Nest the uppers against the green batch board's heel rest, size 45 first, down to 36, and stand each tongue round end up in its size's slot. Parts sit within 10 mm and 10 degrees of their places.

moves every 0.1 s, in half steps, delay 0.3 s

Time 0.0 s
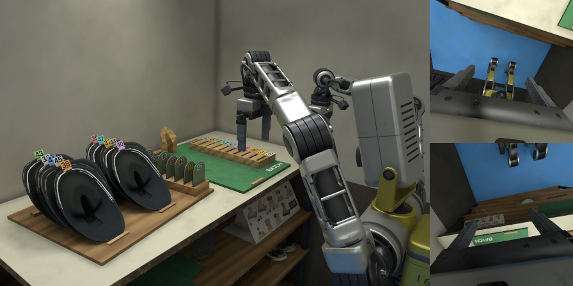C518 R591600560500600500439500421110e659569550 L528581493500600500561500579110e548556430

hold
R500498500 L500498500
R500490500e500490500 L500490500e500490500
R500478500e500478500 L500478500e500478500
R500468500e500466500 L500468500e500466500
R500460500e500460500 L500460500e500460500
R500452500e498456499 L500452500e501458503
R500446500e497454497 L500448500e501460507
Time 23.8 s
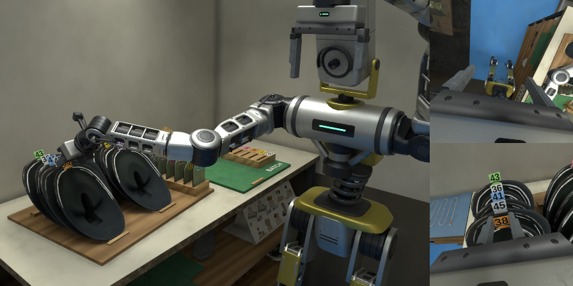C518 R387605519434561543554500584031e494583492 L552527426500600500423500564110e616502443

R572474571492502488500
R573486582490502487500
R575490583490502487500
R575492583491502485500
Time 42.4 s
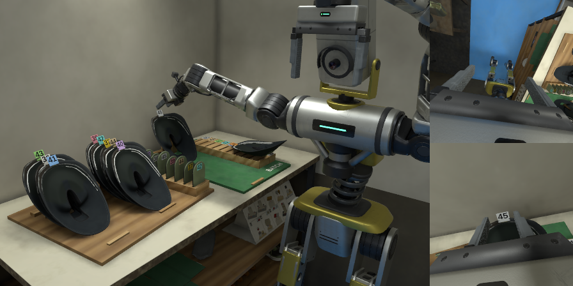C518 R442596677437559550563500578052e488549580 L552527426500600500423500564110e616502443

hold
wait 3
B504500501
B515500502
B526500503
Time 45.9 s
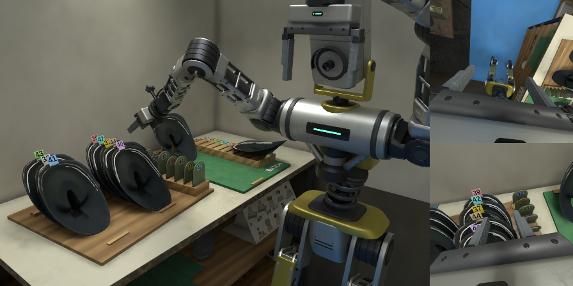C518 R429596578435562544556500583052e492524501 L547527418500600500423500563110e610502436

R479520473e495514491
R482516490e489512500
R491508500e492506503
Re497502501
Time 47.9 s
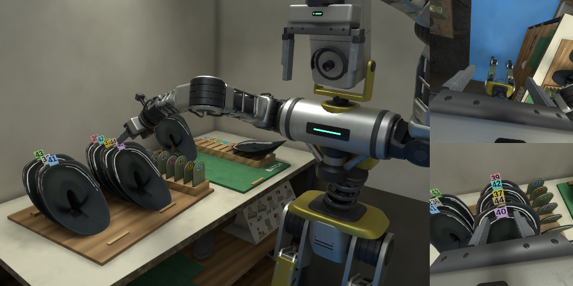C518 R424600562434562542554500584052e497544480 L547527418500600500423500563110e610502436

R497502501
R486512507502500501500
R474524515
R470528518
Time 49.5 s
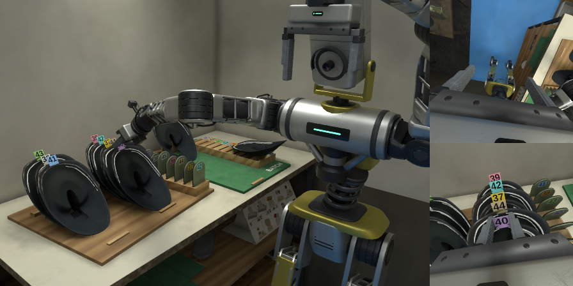C518 R416607567434562543554500584031e489553484 L547527418500600500423500563110e610502436

R519456491
R531436489497500497500e532432497
R537420494495500496500e537416505
R546414509493502491500e539412515
R553420523492502488500e535418526
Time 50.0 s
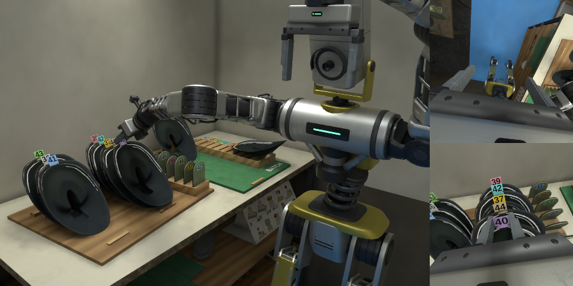C518 R419601565434562543554500584031e491550483 L547527418500600500423500563110e610502436

R569448541487502484500
R582480551485502478500
R589512556484504476500
R590530554484504478500
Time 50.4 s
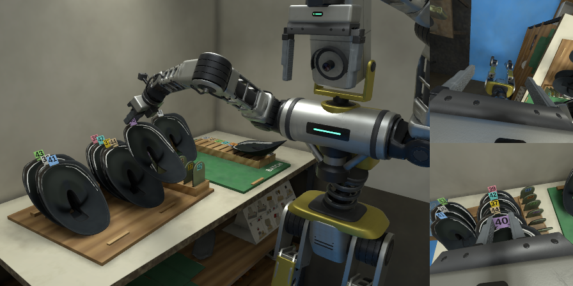C518 R430583568439568540555500584031e499532485 L547527418500600500423500563110e610502436

R588542554482504477500e481468564
R587546551482504477500
R588550549484502478500
R587552546485502478500
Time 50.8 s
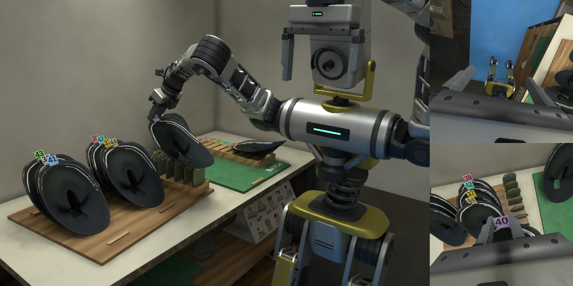C518 R449586580452582532557501582031e499522495 L547527418500600500423500563110e610502436

R587552545485502478500
R588552543485504478500
R588552543485504478500
R588552543485502478500
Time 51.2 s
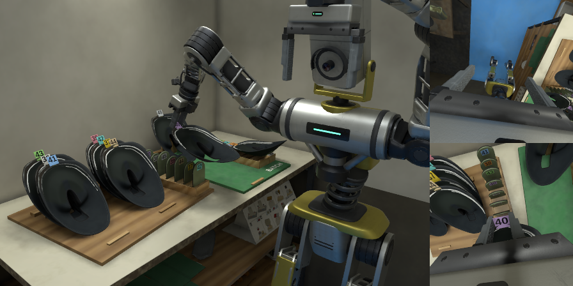C518 R468597590467592522558502581031e494517511 L547527418500600500423500563110e610502436

R587552540485502478500
R587554540485504478500
R585558539486504481500
R580564537488502482500
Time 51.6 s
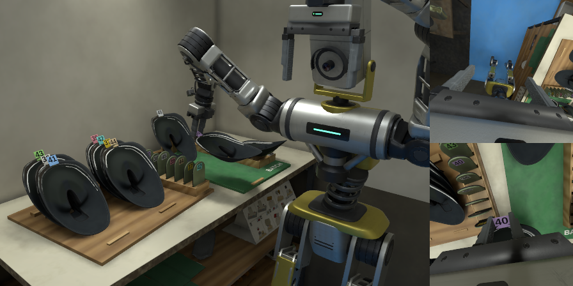C518 R485607599481597513560502580031e488518529 L547527418500600500423500563110e610502436

R574572535488502482500
R567576531488502482500
R558580532489502484500
R546580529492502488500e489580565
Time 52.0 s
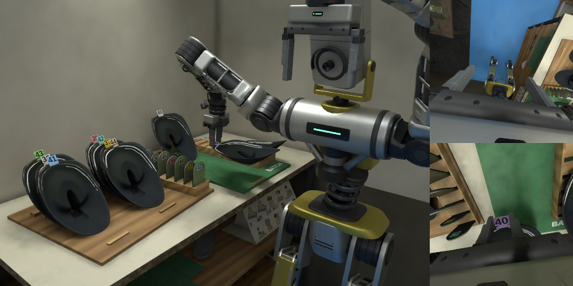C518 R505622608497600501562501579031e484526549 L547527418500600500423500563110e610502436

R526570525495500491500e491570546
R509554519498500495500e497548531
R497536512
R497522507
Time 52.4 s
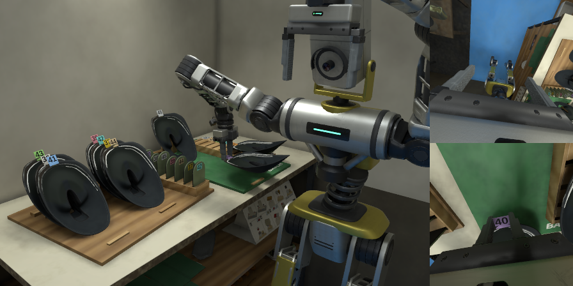C518 R515637614506600494563501578031e482541566 L547527418500600500423500563110e610502436

R497510503
hold
hold
R500500500
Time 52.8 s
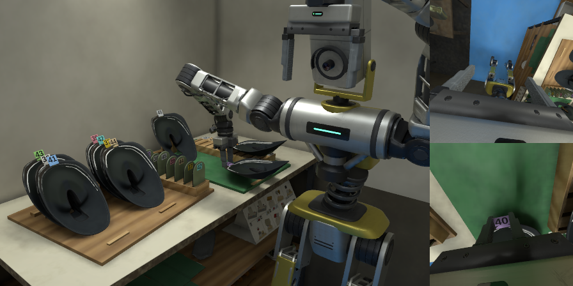C518 R516646617509599493563500578031e481548571 L547527418500600500423500563110e610502436

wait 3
R497510503
R493520506
R492520508498498499500
R493516506
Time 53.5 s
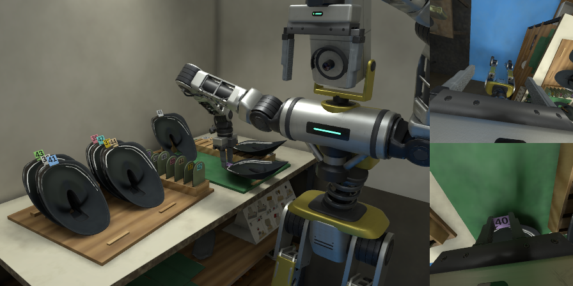C518 R516646617508599493563500578031e481548571 L547527418500600500423500563110e610502436

R497510503
R497508501
hold
R497504501503500503521
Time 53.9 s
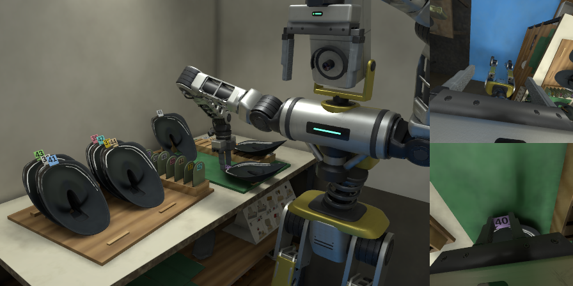C518 R514650618509599492562500578031e482551573 L547527418500600500423500563110e610502436

R497502501502500505500
hold
hold
R499500502
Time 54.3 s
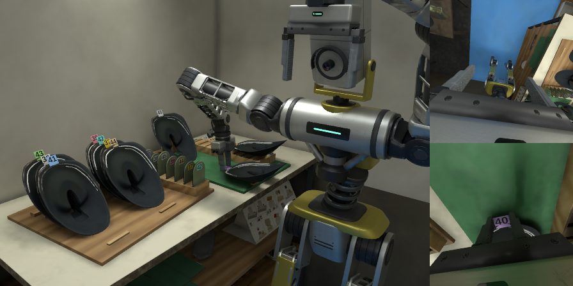C518 R514651618510599491562500578033e482552573 L547527418500600500423500563110e610502436

R499500502
hold
hold
R497476501
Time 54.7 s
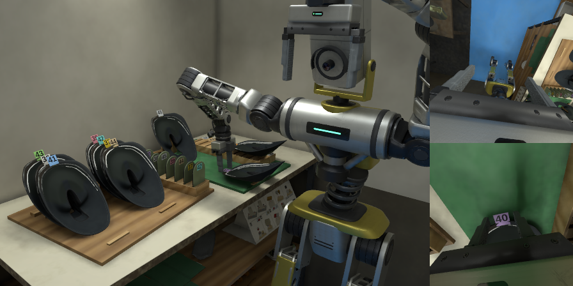C518 R514651619508599492562501578052e482552574 L547527418500600500423500563110e610502436

R493452501
R484430497503500503500
R471422487506500507500
R448428473510498513500
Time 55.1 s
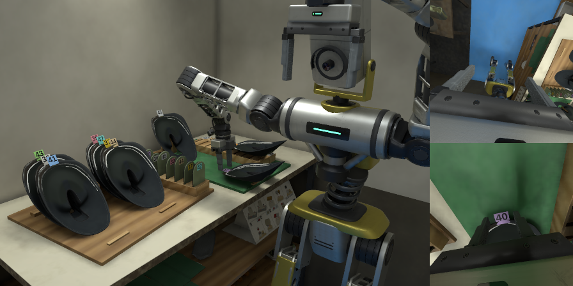C518 R514648619508599492562501578052e482551573 L547527418500600500423500563110e610502436

R427442462514498519500
R415450454516498522500
R411454453518498523500
R411456453517498525500
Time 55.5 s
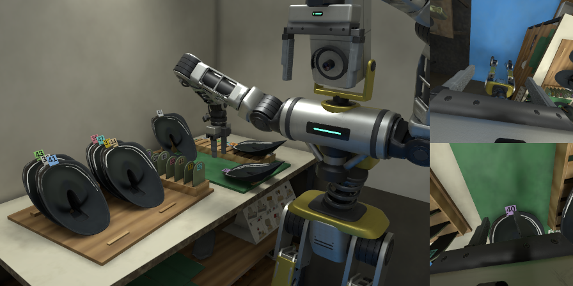C518 R505633615501600498562501579052e481539563 L547527418500600500423500563110e610502436

R411456453517498525500
R410456450517498525500
R410460450517496525500
R409464449517496525500
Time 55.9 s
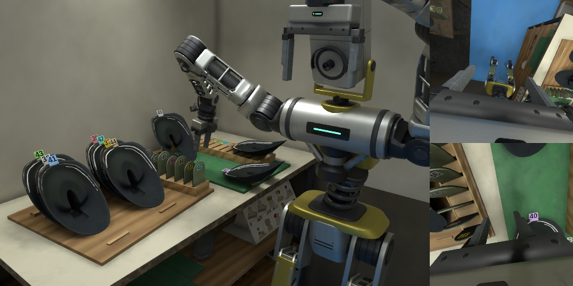C518 R486623605483598511560501580052e483525546 L547527418500600500423500563110e610502436

R409466449517498525500
R409468449517498525500
R409468448517498525500
R409466443518498528500e514516419
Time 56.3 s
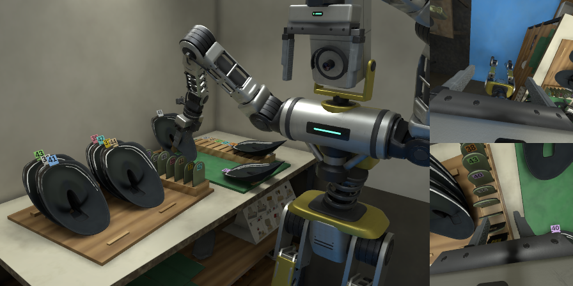C518 R467614594465591524558501581052e489517529 L547527418500600500423500563110e610502436

R410466441518496528500e510530411
R413466440519496526500e510544406
R414466441519498526500e510554406
R415468444518498528500e509562414
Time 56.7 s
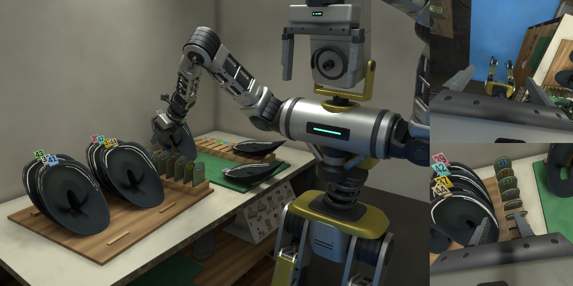C518 R447607582448578535557501582052e493518512 L547527418500600500423500563110e610502436

R418474449517496525500e505566428
R427486466512498518500
R442500483508498512500
R461506498
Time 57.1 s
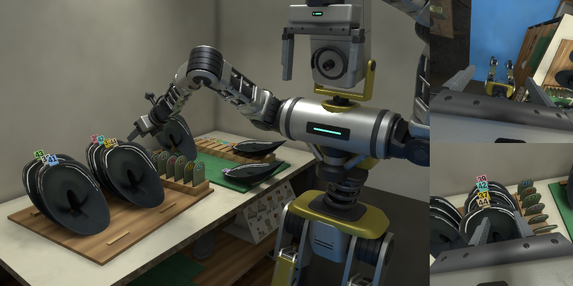C518 R429600569434561544555500583052e495529492 L547527418500600500423500563110e610502436

R477504503503500503500
R490502502501500503500
R497500501
hold
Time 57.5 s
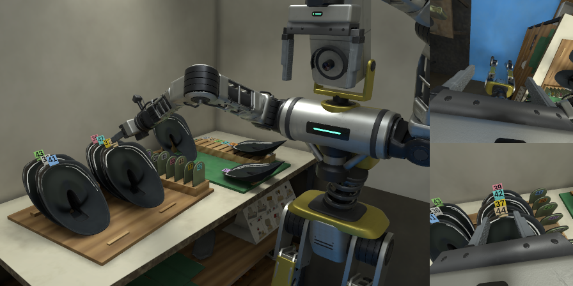C518 R418600566429554546554500584052e493539486 L547527418500600500423500563110e610502436

hold
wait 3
R487510510
R472520518
R467526521
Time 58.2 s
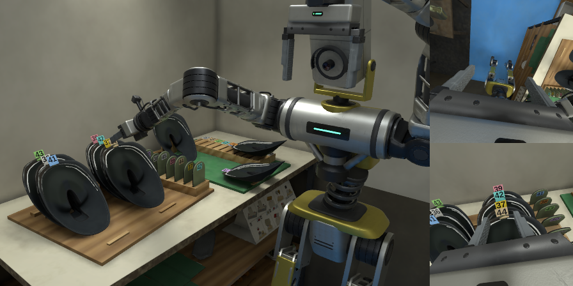C518 R417600566429553546554500584052e492540486 L547527418500600500423500563110e610502436

R470522518e475518522
R479514513e484508517
R487508510
hold
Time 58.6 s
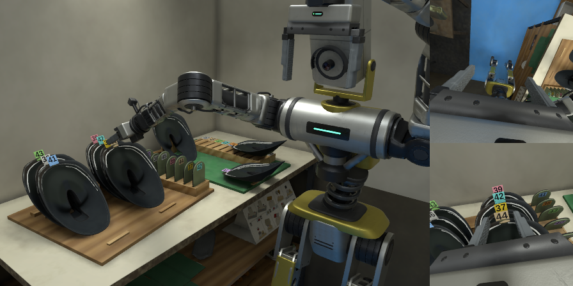C518 R413603569429553546554500584052e488544489 L547527418500600500423500563110e610502436

R499502502
hold
R500500500500500500460
R498500499500500500460
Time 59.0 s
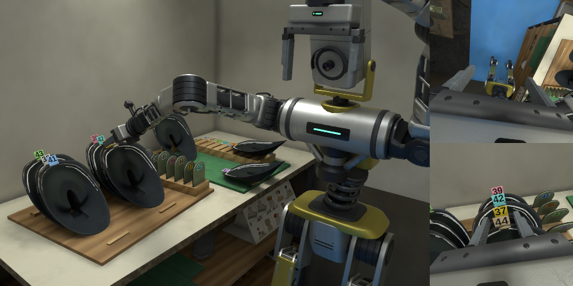C518 R409606572429553546554500584052e485546492 L547527418500600500423500563110e610502436

R500500500500500500460
R500500500500500500490
R503490497500500500490
R512470492500500500490
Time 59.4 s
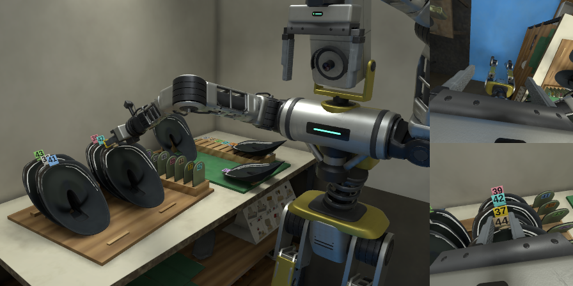C518 R409606572429553546554500584031e485546492 L547527418500600500423500563110e610502436

R522444490
R526422491e541420507
R523410503e547400527
R519404521e548394549
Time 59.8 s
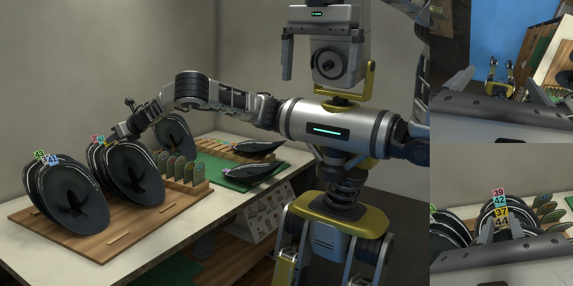C518 R411602571429553546554500584031e486543492 L547527418500600500423500563110e610502436

R518410543500502500500e546400570
R521422562
R525442578498504499500
R528464591
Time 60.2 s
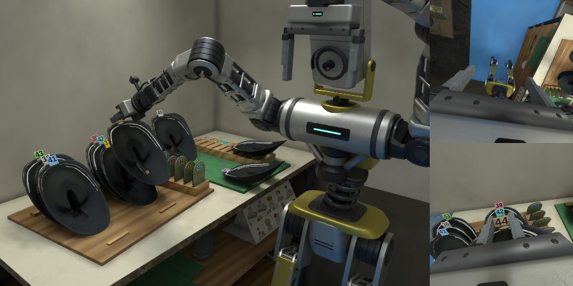C518 R416582573429553546554500584031e496524497 L547527418500600500423500563110e610502436

R531484599500504500500e496480568
R533496599500504500500e489490565
R532500601e484498563
R532502601498502499500e472512553
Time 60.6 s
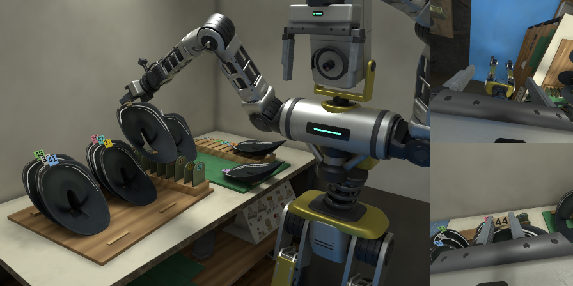C518 R421571591430554547556500583031e502509514 L547527418500600500423500563110e610502436

R532504601499504497500e462524547
R532502601501504498500e465526550
R532502601500504500500e465530555
R533504599500504500500e469534561
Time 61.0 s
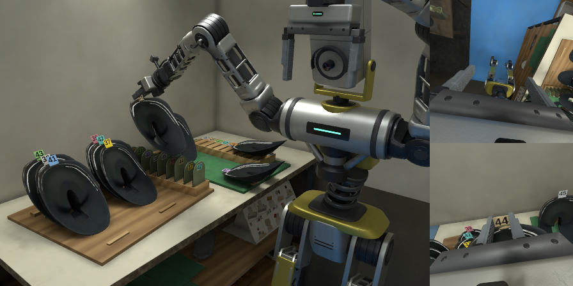C518 R428572612431554548558501582031e498509528 L547527418500600500423500563110e610502436

R533512599500504500500e468542564
R531520599e466550568
R531532594500504500500e463562569
R529548589e473564571
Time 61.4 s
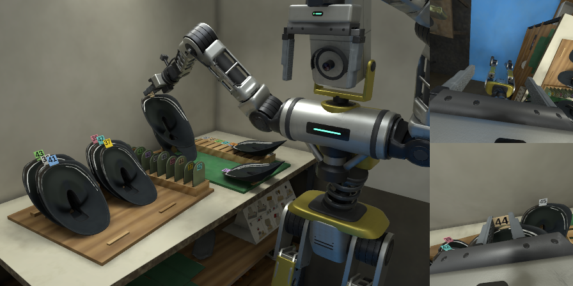C518 R434572631433555550560500580031e491515540 L547527418500600500423500563110e610502436

R527558584501504498500e478572571
R526564581e485576570
R522566575e488586567
R517570571500502500500e496586564
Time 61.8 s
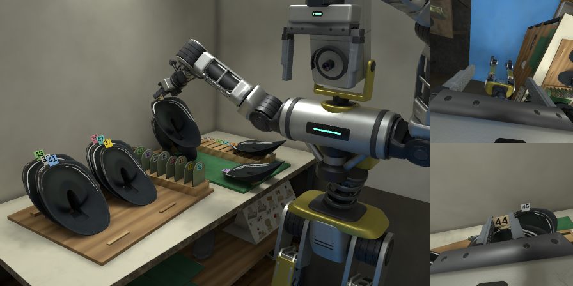C518 R441580652434556551561501579031e484528555 L547527418500600500423500563110e610502436

R509564559e505570554
R500554539500502500500e507552538
R494540524e504540521
R493526512e500530511
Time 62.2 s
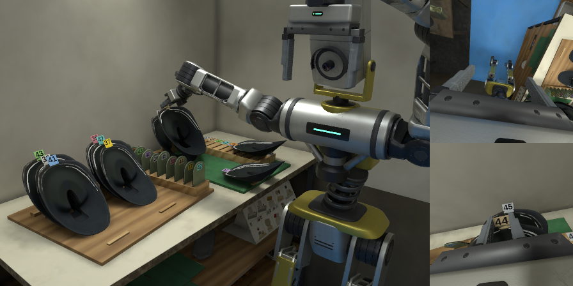C518 R446596670436557552563500578031e481546570 L547527418500600500423500563110e610502436

R495514507
hold
hold
hold
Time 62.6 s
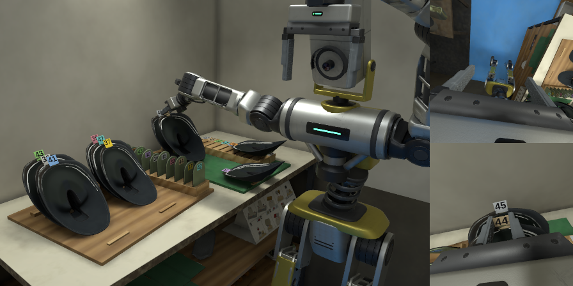C518 R444604675436556552563500578031e482555576 L547527418500600500423500563110e610502436

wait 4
R497510503
R493520506
R492522508
R493516506
R497510503
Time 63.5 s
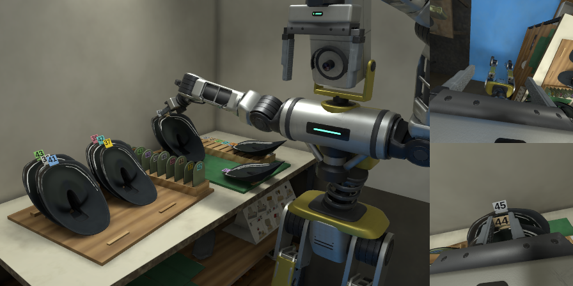C518 R444604675436556552563500578031e483557577 L547527418500600500423500563110e610502436

R499506502
R499504502
R499502502500500500521
R500502500
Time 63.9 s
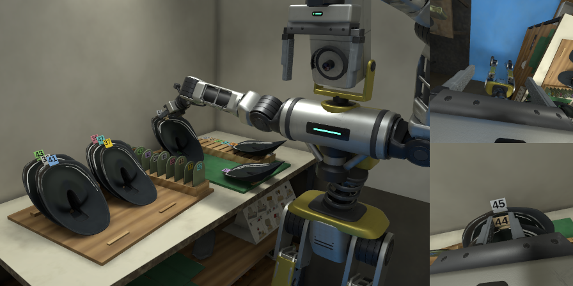C518 R443608677436557552563500578031e483559578 L547527418500600500423500563110e610502436

hold
hold
R501496498
R513484490
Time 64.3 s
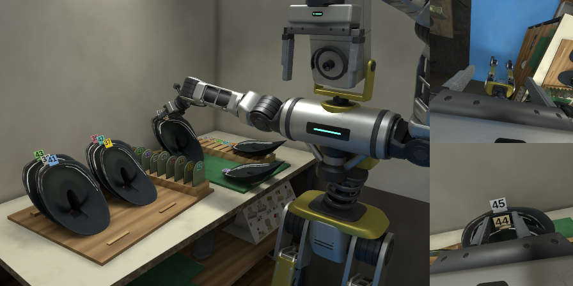C518 R443609677436557552563500578052e483560578 L547527418500600500423500563110e610502436

R524470480
R527460477
R524460480
R516468487
